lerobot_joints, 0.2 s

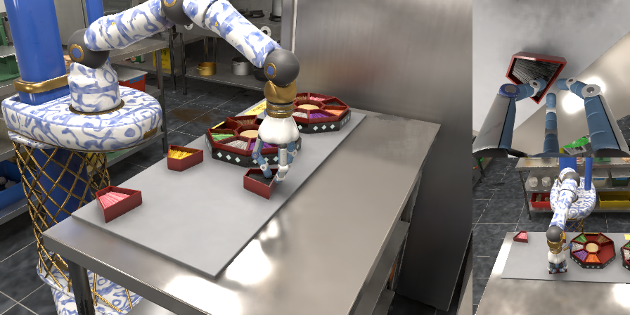R joints -10 61 -29 58 27 67 -27, 671 -32 59, 0 0 -100, 98 19 0, 21, tips 0 -18 146, 16 10 146, -16 9 147. Torso joints 532. Base. Camera 1044 -851 549, -45 77 -45, 86 51 0
{"j1.pos": -10.1, "j2.pos": 61.0, "j3.pos": -28.5, "j4.pos": 57.7, "j5.pos": 26.9, "j6.pos": 67.1, "j7.pos": -26.7, "grip.pos": 14, "thumb_x.pos": 0.0, "thumb_y.pos": -18.3, "thumb_z.pos": 146.3, "index_x.pos": 15.9, "index_y.pos": 9.7, "index_z.pos": 146.1, "middle_x.pos": -15.6, "middle_y.pos": 8.9, "middle_z.pos": 146.6, "t1.pos": 531.5, "forward.pos": 0.0, "left.pos": 0.0, "turn_left.pos": 0.0}

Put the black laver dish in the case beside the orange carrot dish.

{"j1.pos": -10.0, "j2.pos": 61.4, "j3.pos": -28.3, "j4.pos": 58.0, "j5.pos": 27.0, "j6.pos": 66.2, "j7.pos": -26.9, "grip.pos": 9, "thumb_x.pos": 0.0, "thumb_y.pos": -15.1, "thumb_z.pos": 146.3, "index_x.pos": 13.2, "index_y.pos": 7.1, "index_z.pos": 146.1, "middle_x.pos": -11.6, "middle_y.pos": 6.9, "middle_z.pos": 146.6, "t1.pos": 531.6, "forward.pos": 0.0, "left.pos": 0.1, "turn_left.pos": 0.0}
